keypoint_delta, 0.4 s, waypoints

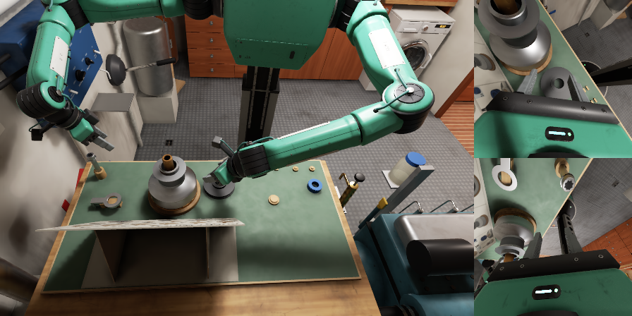R -367 590 552, 33 91 26, -62 0 79, 48. L -33 658 501, -51 76 39, 60 0 80, 65. Base. Camera 1685, 4 76 65, 100 -6 0

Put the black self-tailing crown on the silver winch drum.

R501500500 L520540514513500506503500514 B500500500
